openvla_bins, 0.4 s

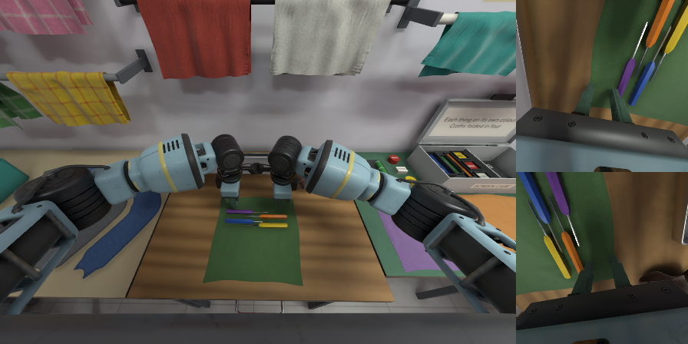R 69 96 585, 1 67 74, 3 -74 67, 31. L -78 92 590, -1 67 74, -1 74 -67, 30. Base. Head 0 48. Camera 1310, 0 -67 -74

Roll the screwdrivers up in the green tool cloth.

128 133 135 128 128 128 71 128 133 135 128 128 128 66 128 128 128 128 128
